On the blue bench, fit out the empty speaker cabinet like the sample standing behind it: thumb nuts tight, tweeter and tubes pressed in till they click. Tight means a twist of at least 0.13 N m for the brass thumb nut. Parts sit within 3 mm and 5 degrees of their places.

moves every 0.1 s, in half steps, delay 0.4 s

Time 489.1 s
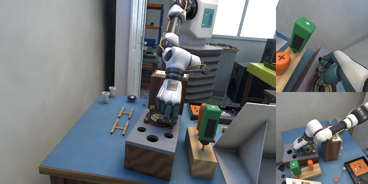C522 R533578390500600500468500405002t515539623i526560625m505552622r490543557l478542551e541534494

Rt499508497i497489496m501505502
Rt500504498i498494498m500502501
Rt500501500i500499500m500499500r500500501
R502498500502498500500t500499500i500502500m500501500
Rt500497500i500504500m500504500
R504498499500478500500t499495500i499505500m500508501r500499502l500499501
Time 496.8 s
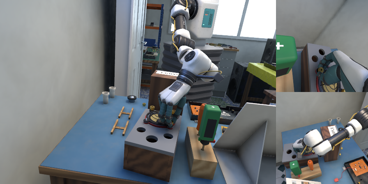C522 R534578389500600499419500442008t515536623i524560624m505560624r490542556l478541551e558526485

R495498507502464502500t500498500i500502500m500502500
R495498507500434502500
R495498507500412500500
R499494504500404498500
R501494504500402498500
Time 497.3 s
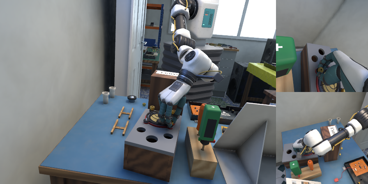C522 R533578389500600500420500440010t516535624i524561625m506560624r490542556l478541551e558526485

R501496504500402500500m500499500
R501496504498406500500t496500500i500497499
R499496504498410500500t495499500
R499494504498432498500t494497500
R499494504500464498500t494496501i499497500
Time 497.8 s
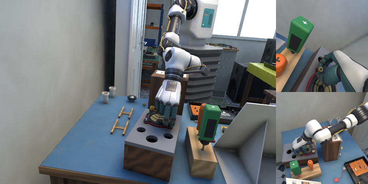C522 R533579389500600501478501402013t519535623i524564625m506562624r490542556l478541551e542533493

hold
Rt494496501i499497499
Rt494495501
hold
Rt495494501
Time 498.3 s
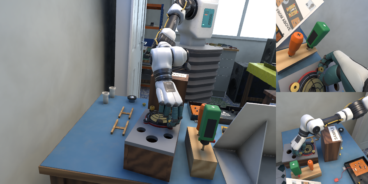C522 R533578389500600500530500405010t517537622i524563625m505561624r490542556l478541551e535527491

R499496504t497495501i499500500m501501500r500498510l501498508
Rt499503500i499498500m501498500r500498508l501498507
R499496504500510500500t500509497i499495499m500495498r500500504l501499503
R501496504500536500500t500511496i499493498m500493497r500500497l500500498
R503496504500564500500t500511496m500493497r500500497
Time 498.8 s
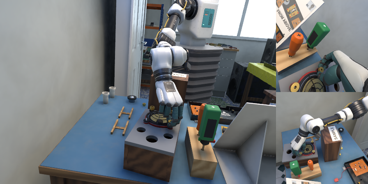C522 R533578389500600500530500405010t516536623i524562624m505561624r490542556l478541551e535527491

R503496504498582502500i499492498r500500497l500500498
R502496502498592502500r500500497l501501498
R500496502500600502500l501501498
R500496502500608500500r500501497l500501498
R500496502500598500500
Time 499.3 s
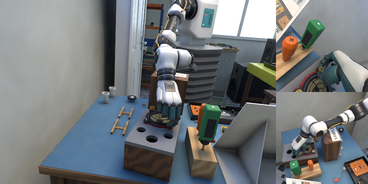C522 R533578389501600501503501400009t516538622i523562625m506561624r490540561l479540555e536530493

R500494502498564502500
Rt500512496i499494498m499495498r499501499l500501499
hold
hold
R497496505500514500500
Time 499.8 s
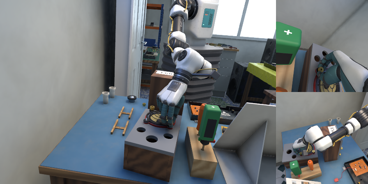C522 R533579389501600500430501428009t516537623i524561625m506560624r490541557l478541552e552531489

R498496502500528500500
R498496502500526500500
Rt501513495m500497499r500501499
hold
hold
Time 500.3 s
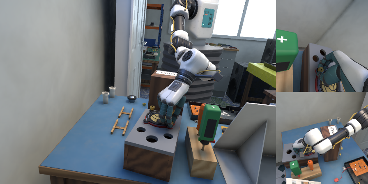C522 R533578389500600500423500436008t516537623i524561625m505559624r490542556l478542551e555528487

R497496505500498500500t501507498i499498499m500498499
R497496505500490500500t500500501i500499500m500499500r500499500
R497496505500462500500t500498500i500502500m500502500
R497496505500432500500
R497496507500412500500
R499494504500404500500
